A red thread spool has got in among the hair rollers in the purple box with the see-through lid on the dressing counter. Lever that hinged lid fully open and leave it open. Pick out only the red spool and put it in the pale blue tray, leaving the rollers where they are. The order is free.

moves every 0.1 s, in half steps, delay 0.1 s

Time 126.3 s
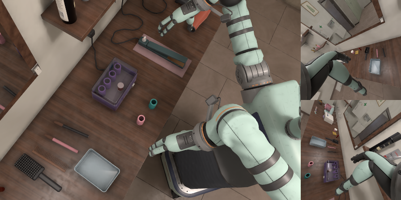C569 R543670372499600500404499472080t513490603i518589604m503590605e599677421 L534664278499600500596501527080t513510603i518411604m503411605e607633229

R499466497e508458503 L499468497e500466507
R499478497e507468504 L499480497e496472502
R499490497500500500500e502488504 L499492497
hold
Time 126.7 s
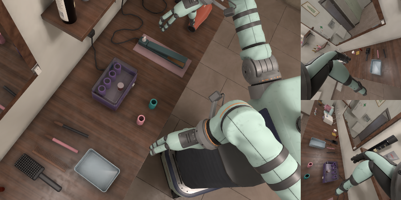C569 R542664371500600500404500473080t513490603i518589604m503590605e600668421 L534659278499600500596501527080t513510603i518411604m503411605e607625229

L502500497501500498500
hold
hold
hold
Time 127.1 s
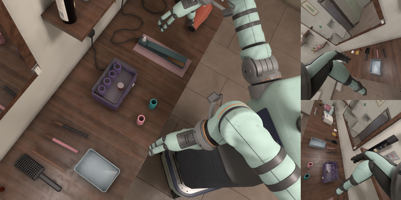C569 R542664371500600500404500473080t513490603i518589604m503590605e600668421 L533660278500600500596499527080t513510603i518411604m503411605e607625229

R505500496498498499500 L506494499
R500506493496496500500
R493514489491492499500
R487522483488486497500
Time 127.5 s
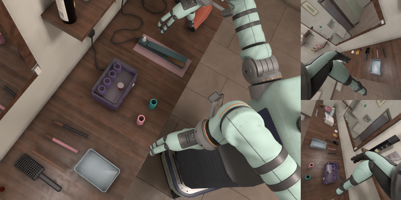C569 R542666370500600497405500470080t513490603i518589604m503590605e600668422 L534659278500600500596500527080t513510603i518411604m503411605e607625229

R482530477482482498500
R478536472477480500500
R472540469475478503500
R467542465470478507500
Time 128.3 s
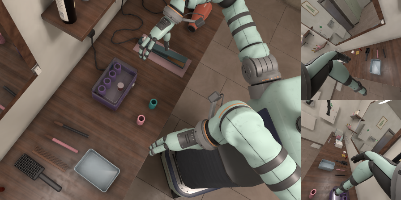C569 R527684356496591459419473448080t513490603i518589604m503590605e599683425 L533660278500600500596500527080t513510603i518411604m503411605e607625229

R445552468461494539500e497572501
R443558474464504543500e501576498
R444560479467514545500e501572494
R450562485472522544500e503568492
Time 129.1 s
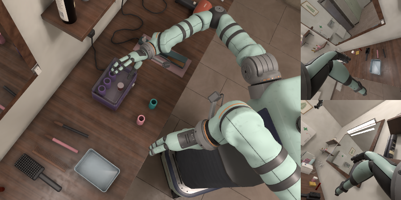C569 R503709348443551436447417481080t513490603i518589604m503590605e599713422 L533659278500600500596500527080t513510603i518411604m503411605e607625229

R495584511498552518500e506562475
R509584513500552512500e506556475
R518580513502552504500e506550475
R524576515504550498500e504544474
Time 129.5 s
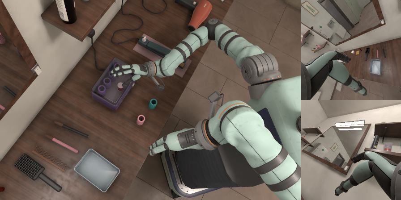C569 R501731352414538466458409504080t513490603i518589604m503590605e601726417 L533659278500600500596500527080t513510603i518411604m503411605e607625229

R528572515505546492500e504538474
R534568514506540487500e505534477
R537562509506536487500e504530479
R536556506505532484500e501526479
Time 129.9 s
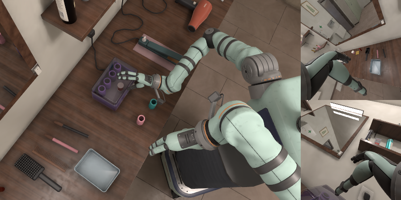C569 R507747356411545496455412515080t513490603i518589604m503590605e603735412 L533659278500600500596500527080t513510603i518411604m503411605e607625229

R535546505505526484500e501520484
R531538503504520486500e501516487
R523528500502514489500e501512491
R517516499501508494500e500508493
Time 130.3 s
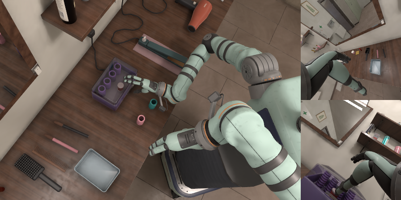C569 R514758358417554513449416521080t513490603i518589604m503590605e603740408 L533659278500600500596500527080t513510603i518411604m503411605e607625229

R510506499502504497500
hold
hold
hold
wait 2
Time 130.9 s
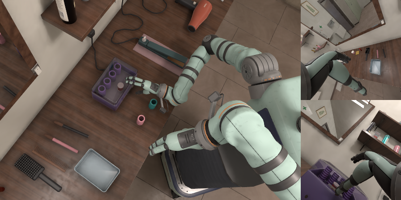C569 R515760358418556516448417522080t513490603i518589604m503590605e603741407 L533659278500600500596500527080t513510603i518411604m503411605e607625229

R504492498
hold
hold
R501498498
R496510502
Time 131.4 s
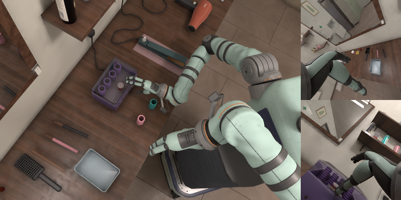C569 R515760358418556516448417522080t513490603i518589604m503590605e603741408 L533659278500600500596500527080t513510603i518411604m503411605e607625229

R490522505
R481532512498502499500
R473536516498504499500
R473528516
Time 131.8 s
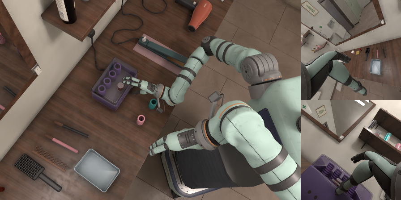C569 R512766360419556516448418523080t513490603i518589604m503590605e602742406 L533659278500600500596500527080t513510603i518411604m503411605e607625229

R476514516500502500500
R485492509
R493474503
R499466502
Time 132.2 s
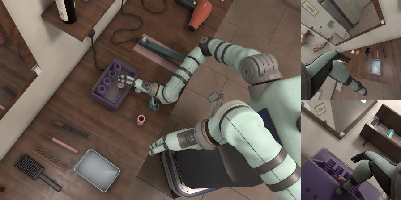C569 R507768363419556517448418524080t513489603i518589604m503590605e600742405 L533659278500600500596500527080t513510603i518411604m503411605e607625229

R499466502
R493464503
R491458504502498501500
R491452504504492500500t500502501
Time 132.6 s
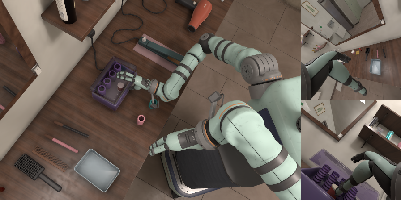C569 R506760364419556517448418523080t513488603i518589604m503590605e599739407 L534659278500600500596500527080t513510603i518411604m503411605e607625229

R485446505504486500500
R480442506504482500500
R475440510506478501500
R468440513508476503500
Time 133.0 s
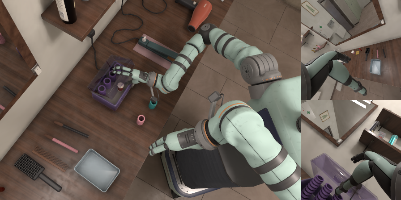C569 R501749365417556510446417515080t513490603i518589604m503590605e596730413 L533659278500600500596500527080t513510603i518411604m503411605e607625229

R465442514508474503500
R461448518508472503500
R455454519508470503500
R451462521508472503500
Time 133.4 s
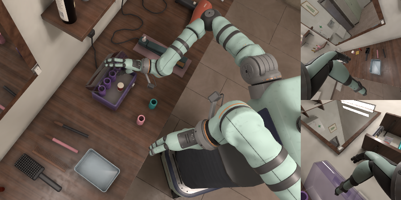C569 R492738368416554496446416498080t513490603i518589604m503590605e593714419 L533659278500600500596500527080t513510603i518411604m503411605e607625229

R450468523506474501500
R456478522506480501500t499500500
R462484519504486500500
R472490515503492499500t500499500
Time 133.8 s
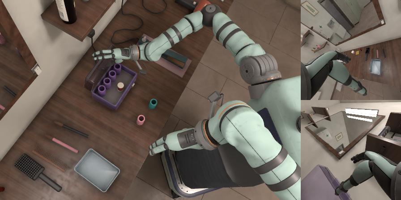C569 R483733372417554485448416486080t513490603i518589604m503590605e591708420 L533659278500600500596500527080t513510603i518411604m503411605e607625229

R478494512502496501500
R485496509
R492496505
R497496501
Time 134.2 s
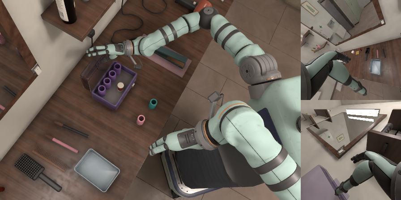C569 R477732376418554482449416483080t513489603i518589604m503590605e589710418 L533659278500600500596500527080t513510603i518411604m503411605e607625229

hold
Rt499501500
hold
R504496498501500498500t499508502i500498501m500497500
R509496494503496495500t499514502i500492501m500492500
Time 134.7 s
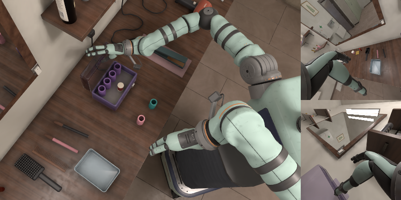C569 R476732376418554482449416483080t514488603i518589604m503590605e589710418 L534659278500600500596500527080t513510603i518411604m503411605e607625229

R516496489506492494500t499517501i500489501m500488500
R527500486510488487500t499513500i500488500m500488500
R536504485513486482500t499509500i500489500m500488500
R539510482515482479500i500495500m500495500
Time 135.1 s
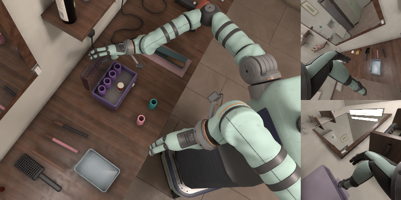C569 R479733374422560481445420476060t513505605i518577605m503578605e590705420 L533659278500600500596500527080t513510603i518411604m503411605e607625229

R539516482518480476500i500495500m500495500
R536520485519480474500t500503500i500499500m500499500
R536520485519478474500t501510499i500495500m500497500
R535522486519478474500t501500500i500499500m500499500
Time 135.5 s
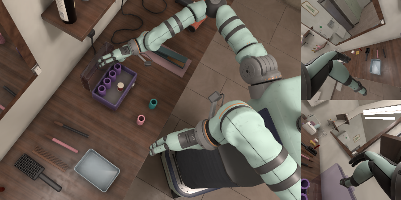C569 R488738371437575479436435459049t512509605i518571605m504571605e590694422 L534659278500600500596500527080t513510603i518411604m503411605e607625229

R532524487519480474500t501507499i500493499m500496499
R529526487519480474500t500496500i500500499m500498500
R528528489519478474500i500501500m500499500
R527530491519478474500
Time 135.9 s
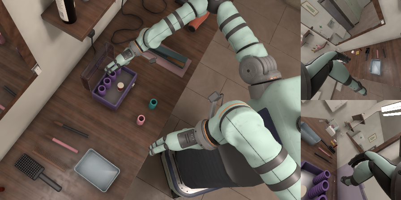C569 R495744368456588482434455440039t513515604i518566605m504568605e589688421 L533659278500600500596500527080t513510603i518411604m503411605e607625229

R524530492518480476500
R521532492518480476500
R519534493519480474500
R513534494518480476500
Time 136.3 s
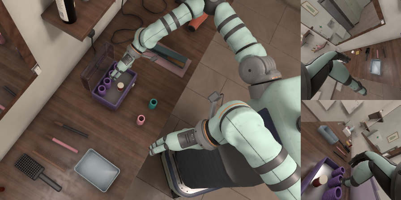C569 R500753367476597490438476425045t513511604i518569605m504568605e585689419 L533659278500600500596500527080t513510603i518411604m503411605e607625229

R509532496517482477500
R507526497513486482500
R501518498510490487500
R501512498507494493500
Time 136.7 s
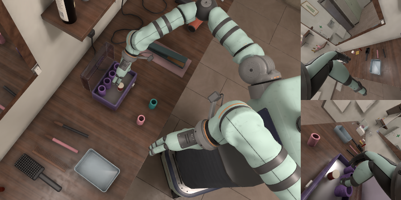C569 R502760367493600499446495416045t513511604i518569605m504568605e579694415 L533659278500600500596500527080t513510603i518411604m503411605e607625229

R501504498
R501498498503498499500
hold
R503496499500500500500
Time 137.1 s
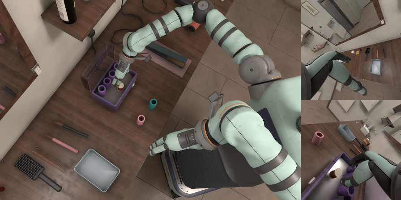C569 R502762367497600502449500414045t513511604i518569605m504568605e577696414 L533659278500600500596500527080t513510603i518411604m503411605e607625229

hold
hold
R505508496
R505522492
